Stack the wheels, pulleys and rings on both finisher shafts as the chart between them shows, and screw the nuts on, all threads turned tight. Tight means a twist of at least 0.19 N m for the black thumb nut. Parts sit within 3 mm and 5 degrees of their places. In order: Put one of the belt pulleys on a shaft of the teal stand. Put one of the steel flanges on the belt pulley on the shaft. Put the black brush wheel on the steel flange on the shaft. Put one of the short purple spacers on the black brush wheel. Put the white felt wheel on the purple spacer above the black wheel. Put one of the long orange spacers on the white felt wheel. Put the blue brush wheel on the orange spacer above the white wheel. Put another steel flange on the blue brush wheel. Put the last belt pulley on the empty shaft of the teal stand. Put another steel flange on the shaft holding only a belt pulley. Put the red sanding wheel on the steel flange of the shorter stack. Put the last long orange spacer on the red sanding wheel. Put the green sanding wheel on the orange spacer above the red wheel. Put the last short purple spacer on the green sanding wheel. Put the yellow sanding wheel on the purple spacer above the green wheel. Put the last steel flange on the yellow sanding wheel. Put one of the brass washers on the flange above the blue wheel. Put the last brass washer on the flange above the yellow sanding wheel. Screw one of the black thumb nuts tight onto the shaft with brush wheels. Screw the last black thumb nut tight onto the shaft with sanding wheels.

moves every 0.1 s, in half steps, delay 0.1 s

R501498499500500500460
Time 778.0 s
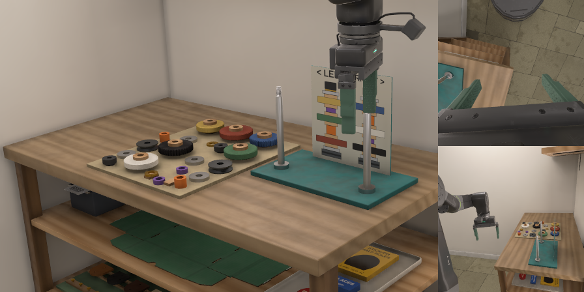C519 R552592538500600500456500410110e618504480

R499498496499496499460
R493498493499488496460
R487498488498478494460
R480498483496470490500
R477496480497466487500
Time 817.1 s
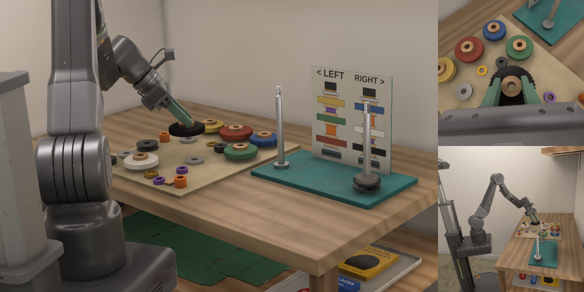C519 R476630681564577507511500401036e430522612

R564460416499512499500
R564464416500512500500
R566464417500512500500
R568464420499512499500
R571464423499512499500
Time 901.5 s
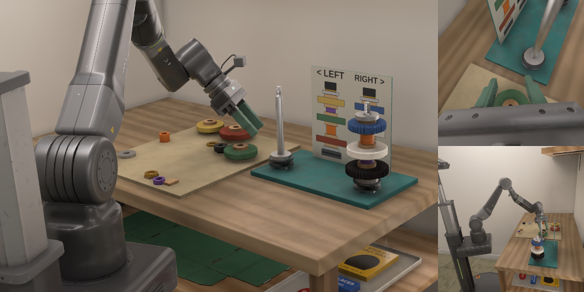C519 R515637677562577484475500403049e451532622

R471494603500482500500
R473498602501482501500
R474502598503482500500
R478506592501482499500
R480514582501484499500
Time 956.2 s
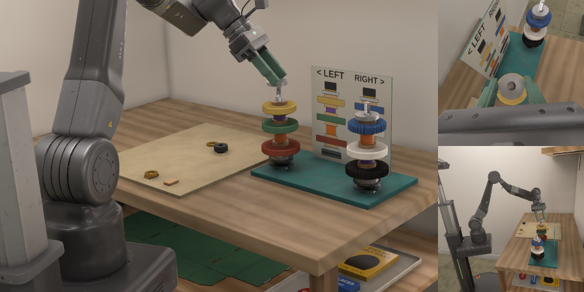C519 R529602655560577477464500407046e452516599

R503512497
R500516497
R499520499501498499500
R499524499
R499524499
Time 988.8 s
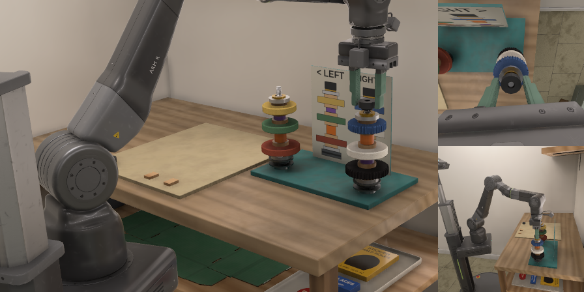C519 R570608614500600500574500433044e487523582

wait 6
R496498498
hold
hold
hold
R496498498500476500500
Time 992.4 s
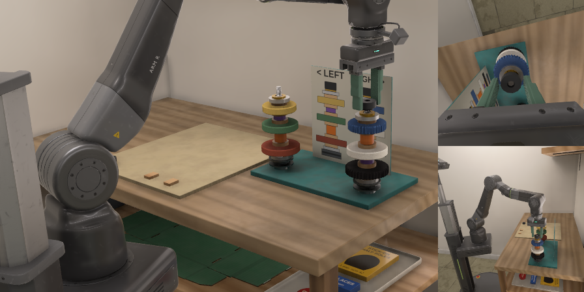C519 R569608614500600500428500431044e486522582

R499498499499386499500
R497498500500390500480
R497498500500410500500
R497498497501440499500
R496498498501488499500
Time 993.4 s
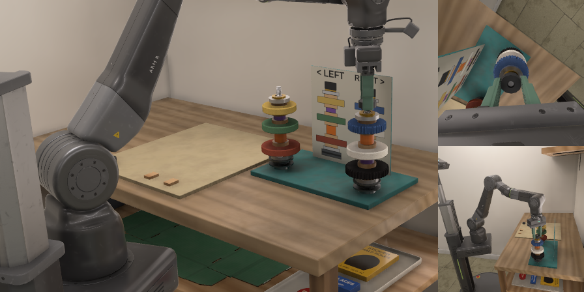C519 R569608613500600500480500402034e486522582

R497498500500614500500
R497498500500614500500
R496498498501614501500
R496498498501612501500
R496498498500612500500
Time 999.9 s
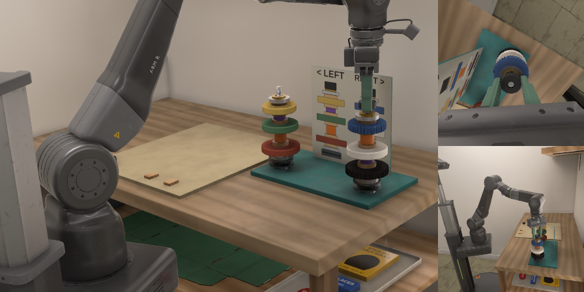C519 R569609613500600499470499405035e486522582

R497498500500616500500
R497498500501614499500
R497498500501614499500
R496498498500614500500
R494498500500614500500
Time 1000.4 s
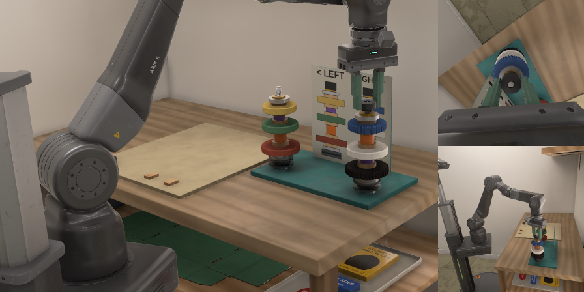C519 R570609613500600500402500479035e486523582

R494498500500612500500
R494498500500612500500
R494498500500614500500
R494498500500614500500
R494498500500614500500
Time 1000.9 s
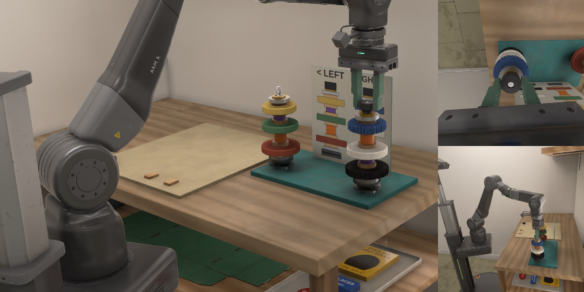C519 R570609613500600500432500574035e486523582

R494498500500614500500
R494498500500612500500
R494498500500612500500
R494498500500614500500
R494498500500614500500
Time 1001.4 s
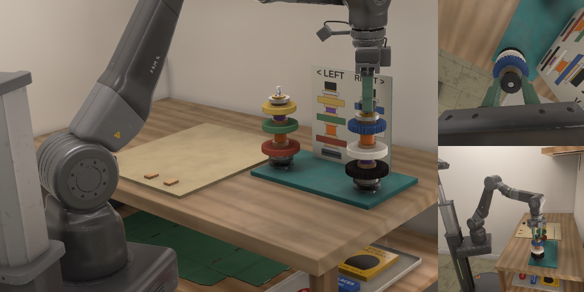C519 R570609613500600500529500596035e486522582

R494498500500614500500
R496498501500614500500
R494498502500612500500
R494498502500612500500
R496498501500614500500
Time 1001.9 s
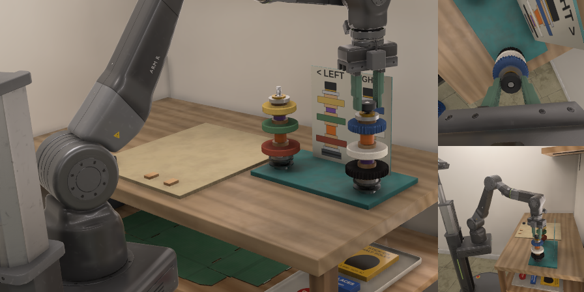C519 R570609613500600500597500523035e486522582

R496498501500614500500
R496498501500610500510
R496498501500590500500
R496498501500564500500
R496498501500536500500
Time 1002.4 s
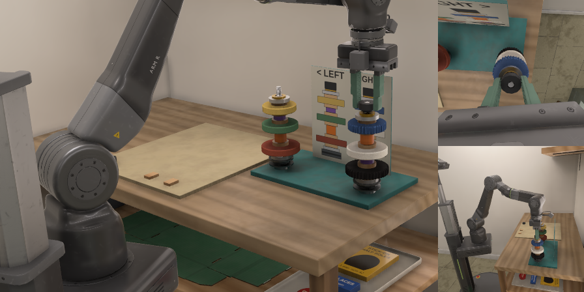C519 R569609613500600499577500436035e486523582

hold
hold
hold
hold
hold
R497496500501476499500
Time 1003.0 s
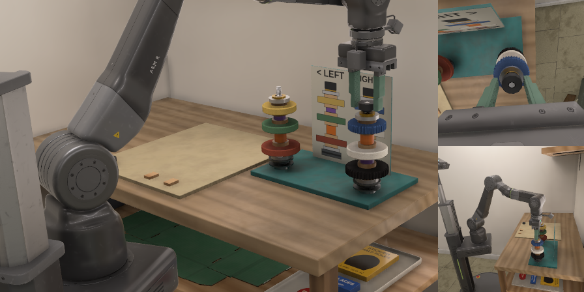C519 R569609614500600499570500428045e486523582

R497496500501450499500
R496498498500422500500
R499500499500400500500
R499498499500388500500
R497498500500386500500
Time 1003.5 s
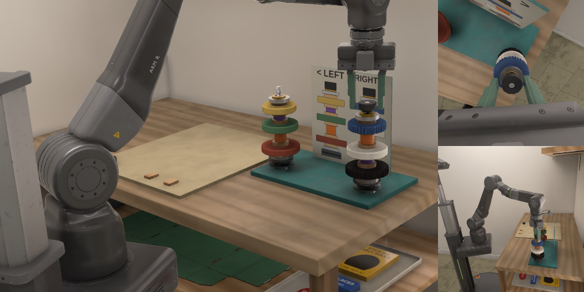C519 R569609614500600500599500484045e486522582

R496498498500386500500
R497498500500386500500
R499498499500388500500
R497498500500388500500
R496498498500386500500
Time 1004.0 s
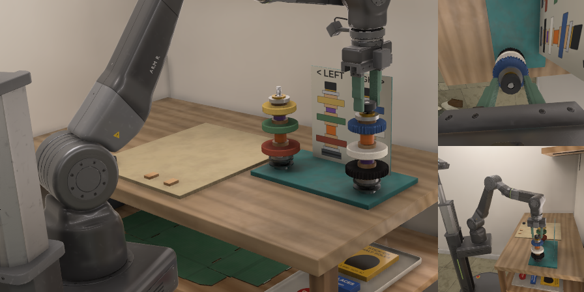C519 R569609614500600500564500577045e486523582

R496498498500386500500
R497498497500386500500
R499498499500386500500
R497498500501388499500
R497498500501388499500
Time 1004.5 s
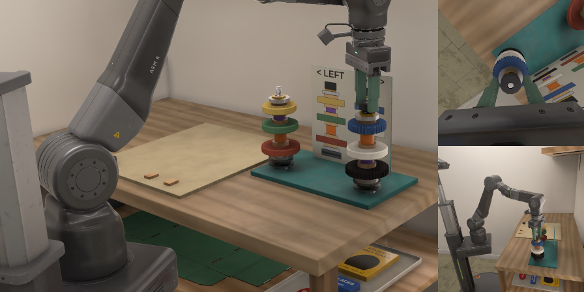C519 R569609614500600500465500594045e487523582

R496496498499386499500
R499498499499386499500
R497498500500386500500
R497498500500388500500
R496498498500388500500
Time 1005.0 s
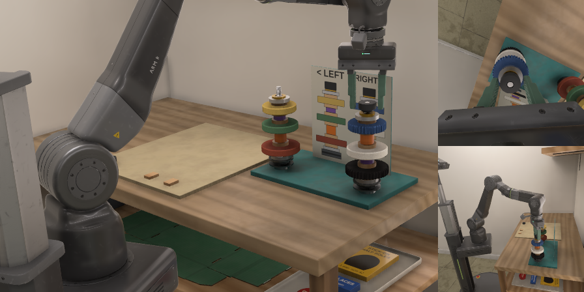C519 R569609614499600500401499517045e487523582

R496498498500386500500
R497498497500386500500
R499498499500386497500
R497498500501386499500
R497498500500388500500
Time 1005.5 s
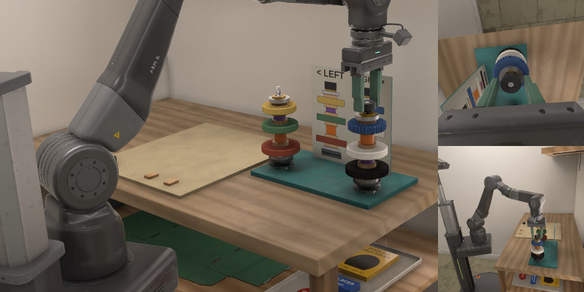C519 R569609614500600500436500423045e486523582

R499498499500388500500
R496498498500390500480
R496498498501410499500
R497498500501438499500
R499498499500488500500
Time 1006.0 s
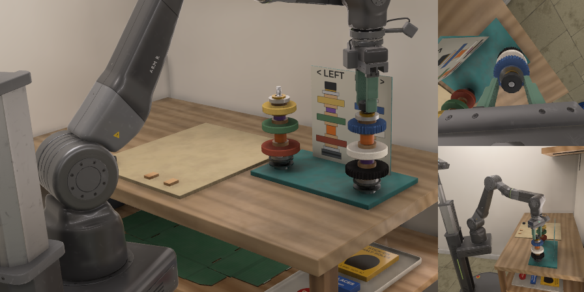C519 R569609614500600500523500403045e486523582

R499498499500536500500
R496498501500576500500
R497498500500600500500
R497498500500612500500
R497498500500614500500
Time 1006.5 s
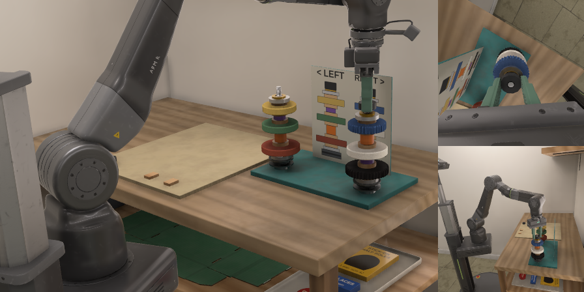C519 R569609613500600500470500404034e486523582

R497498500500614500500
R497498500500614500500
R496498498500612500500
R496498498500612500500
R496498498500614500500
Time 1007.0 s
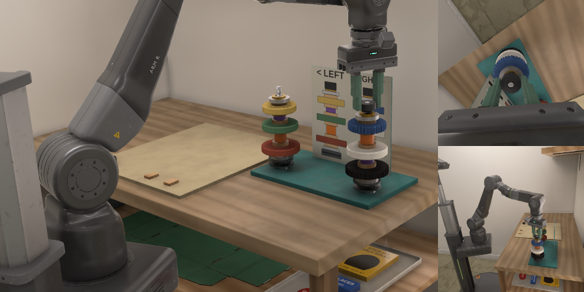C519 R570609614500600500403500477034e486522582

R494498500500614500500
R494498500501614501500
R494498500501614501500
R494498500500614500500
R494498500500612500500
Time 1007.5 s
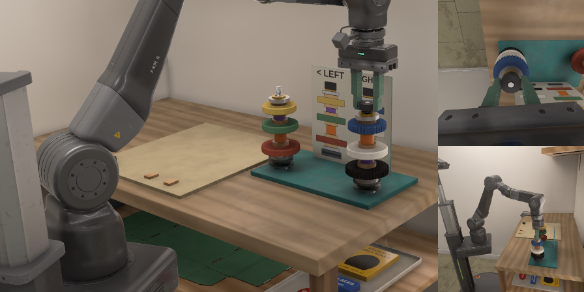C519 R570609613500600500432500573034e486523582

R494498500501612501500
R494498500501614501500
R494498500500614500500
R494498500501614499500
R494498500501614499500
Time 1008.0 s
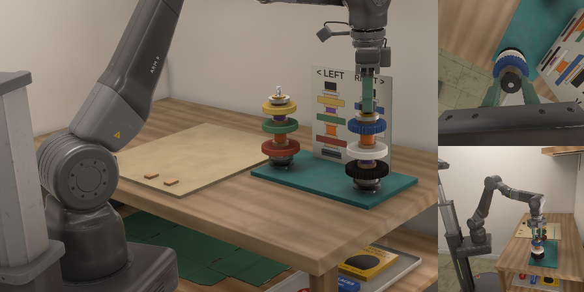C519 R570609613500600499529500596034e487523582

R493498501500612500500
R494498502503612500500
R494498502503614500500
R496498501501614499500
R496498501501612499500
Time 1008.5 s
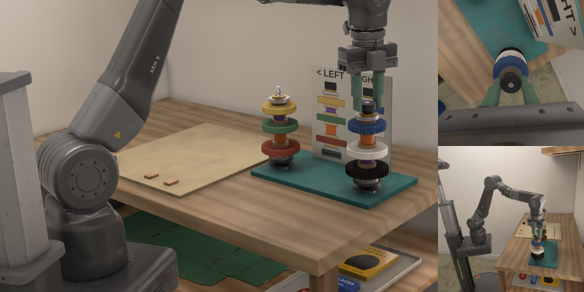C519 R570609613500600499597500523034e487523582

R496498501501612499500
R496498501501610499510
R496498501501592499500
R496498501501566499500
R496498501501536499500
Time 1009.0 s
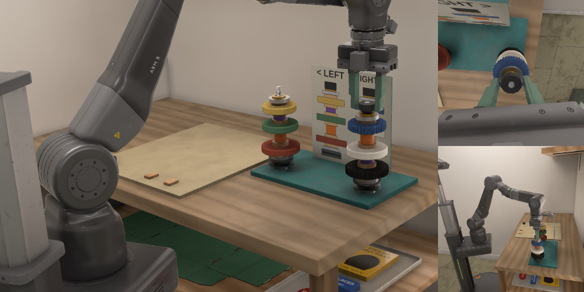C519 R569609614500600500577500436044e487523582

hold
hold
hold
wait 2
R499498499500476500500
R499498499500450500500
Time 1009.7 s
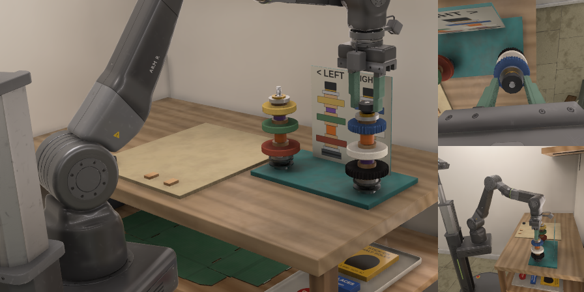C519 R569609614500600500570500429044e486522582

R499498499499422499500
R496498498499400499500
R496498498500388500500
R497498500500386500500
R499498499500388500500
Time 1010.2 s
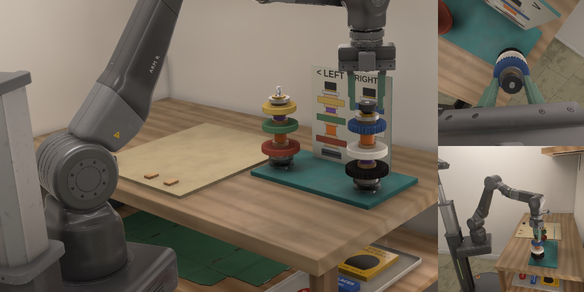C519 R569609613500600500600500495044e486522582

R497498500500388500500
R497498500500386500500
R497498500500386500500
R496498498500388500500
R497498497500388500500
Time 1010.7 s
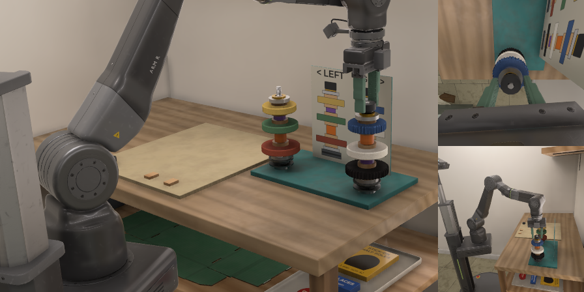C519 R569609614500600500554500584044e486523582

R497496497500386500500
R497498500500386500500
R497498500500388500500
R497498500500388500500
R497498497500386500500
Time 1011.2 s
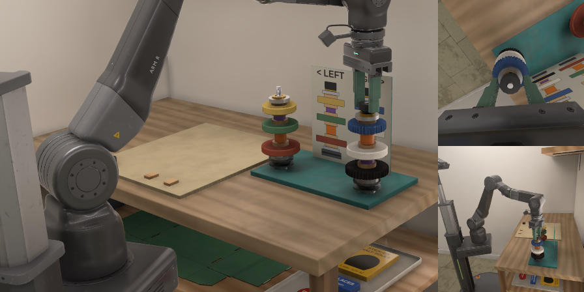C519 R569609614500600500455500590044e487523582

R496498498501386499500
R497498500501386499500
R497498500499388499500
R499498499499388499500
R496498498500386500500
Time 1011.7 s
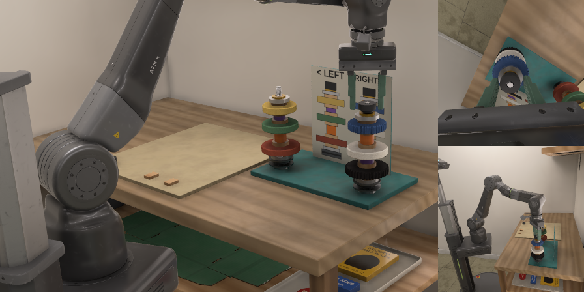C519 R569609614500600500400500507044e487523582

R497498497500386500500
R497498500500388500500
R497498500500388500500
R497498500501386499500
R497498497501386499500
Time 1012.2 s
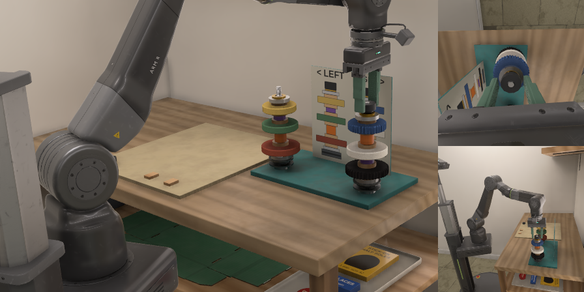C519 R569609614499600500444499417044e487523582

R497498497500392500480
R497498500499410499500
R497498500500438500500
R496498498500486500500
R497498500501532499500
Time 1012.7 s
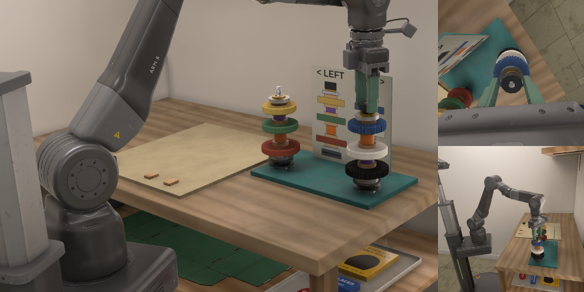C519 R569609613500600499526499404036e487523582

R499498501501570499500
R497498500501594499500
R497498500501604499500
R497498500500606500500
R497498500500606500500
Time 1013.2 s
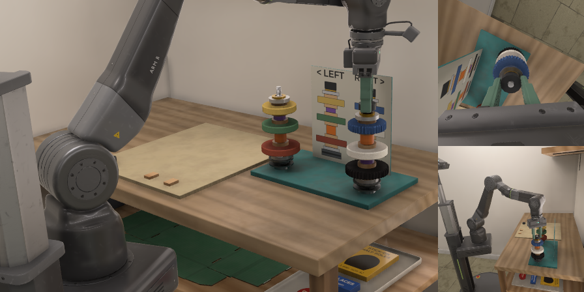C519 R569609613500600500465500406034e487523582

R497498500501606499500
R497498500501606499500
R496498498500606500500
R496498498500606500500
R496498498500606500500
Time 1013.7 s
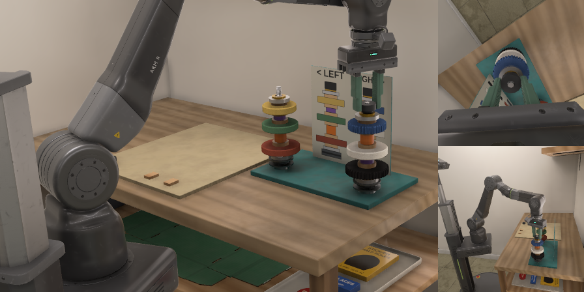C519 R569609614499600500403499476034e487523582

R496498498500606500500
R496498498500604500500
R496498498500604500500
R494498500500606500500
R493498498500606500500
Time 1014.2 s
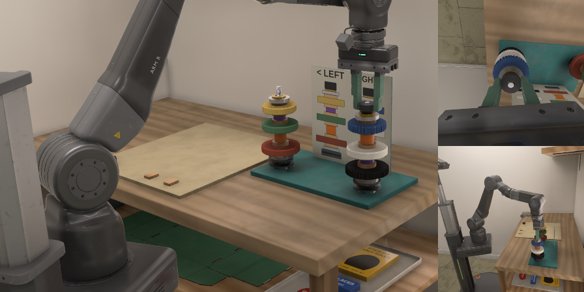C519 R570609614500600500425500567034e487523582

R493498498500606500500
R494498500500606500500
R494498500500606500500
R493498501500604500500
R493498501500604500500
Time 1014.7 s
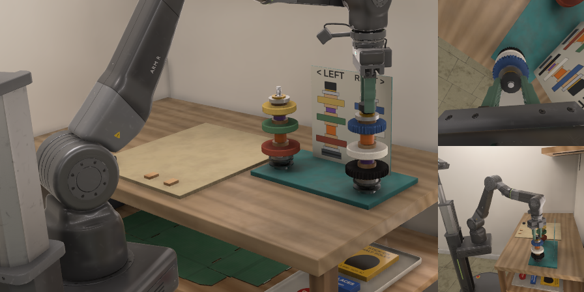C519 R570609613500600500513500599034e487523582

R493498501500606500500
R493498501500602500500
R494498502500584500500
R496498501500568500500
R497498497501560499500
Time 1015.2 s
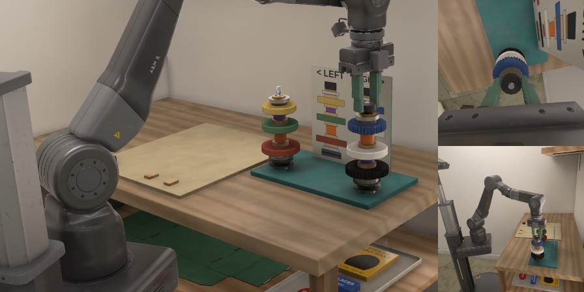C519 R569609614500600499585500553035e486523582

R497498497501556499500
R496498496501554501500
R495498497501554501500
R496498496500558500500
R495498497500558500500
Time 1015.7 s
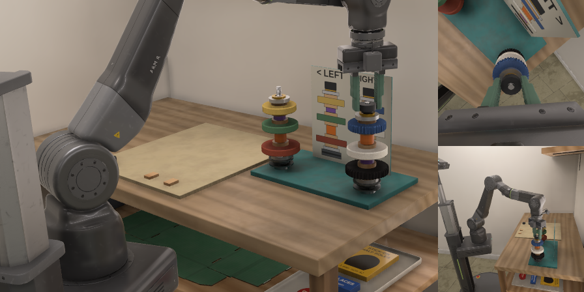C519 R570609614500600500600500508035e486523582

R495498497499556501500
R496498498499552501500
R494498500500532500500
hold
R495498497500508500500
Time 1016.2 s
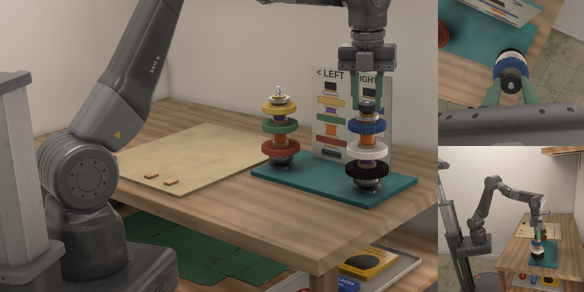C519 R570609614500600500594500467034e487523582

hold
hold
R496498498500500500500
hold
hold
hold
R497498500
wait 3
R497498500500500500510
hold
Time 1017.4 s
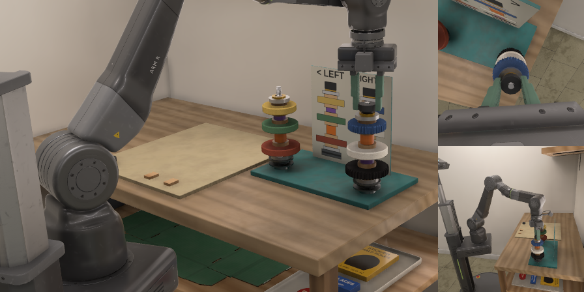C519 R570609614500600500594500466034e487523582

hold
hold
R497498497
R497498497
hold
hold
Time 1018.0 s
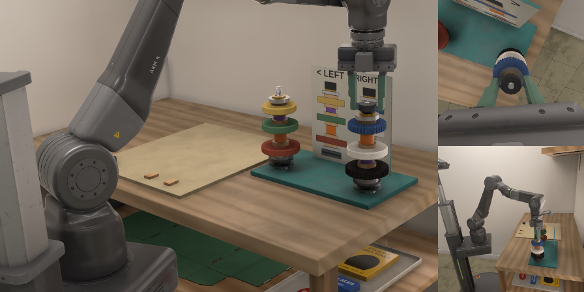C519 R570610614500600500594500466044e487523582

R494476500500504500500
R490454501
R474446507500492500500
R459452515500478500503
R448468522500468500500
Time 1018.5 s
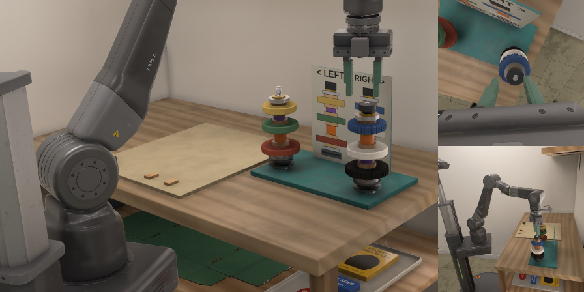C519 R566601615500600500595500469044e484521581

R439486525500462500500
R436502527500460500500
R436510527500460500500
R438516526500460500500
R438516526501460501500
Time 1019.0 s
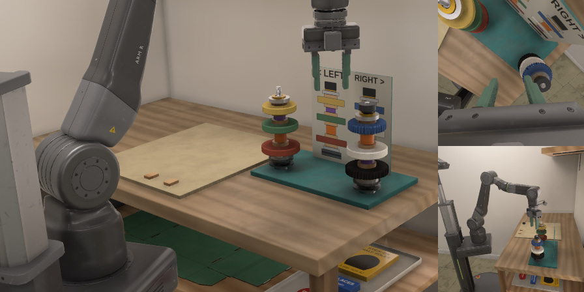C519 R551600622500600500600500503047e473515581

R435516526501462501500
R435516526500462500500
R436518527500460500500
R438518526500460500500
R438516526500462500500
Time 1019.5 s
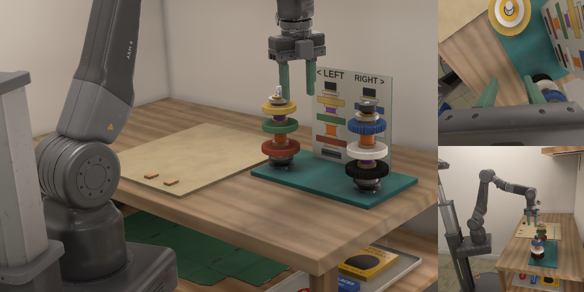C519 R534605629500600500592500539047e464512581

R436516527500462500500
R436516527500460500500
R438518526500460500500
R438518526501460501500
R438518526501460501500
